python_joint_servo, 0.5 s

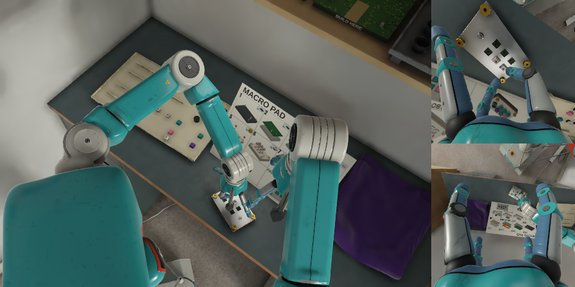R joints 122 17 -60 52 109 -115 -21, 419 35 559, 0 0 -100, -1 100 0, 126, tips 0 -73 123, 72 0 123, 0 72 123, -72 0 123. L joints 77 54 -102 108 -102 58 -88, 403 235 82, 0 0 -100, -94 -34 0, 16, tips 0 15 123, 94 0 111, 0 -15 123, -96 0 109. Torso joints 475. Base. Camera 194 -184 1245, 15 46 -88, 97 -25 4
right.servo_j([2.126, 0.297, -1.049, 0.907, 1.901, -2.005, -0.367])
right.gripper.move(0.126)
right.move_thumb(0.000, -0.073, 0.123)
right.move_index(0.072, 0.000, 0.123)
right.move_middle(0.000, 0.072, 0.123)
right.move_ring(-0.072, 0.000, 0.123)
left.servo_j([1.336, 0.951, -1.772, 1.878, -1.785, 1.011, -1.536])
left.gripper.move(0.016)
left.move_thumb(0.000, 0.015, 0.123)
left.move_index(0.094, 0.000, 0.111)
left.move_middle(0.000, -0.015, 0.123)
left.move_ring(-0.096, 0.000, 0.109)
torso.move(0.475)
base.move(0.000, 0.000, 0.000)

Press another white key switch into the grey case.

right.servo_j([2.125, 0.297, -1.049, 0.909, 1.901, -2.004, -0.366])
left.servo_j([1.243, 1.357, -1.843, 2.202, -1.964, 0.950, -1.446])
left.gripper.move(0.018)
left.move_index(0.097, 0.000, 0.108)
left.move_ring(-0.097, 0.000, 0.108)
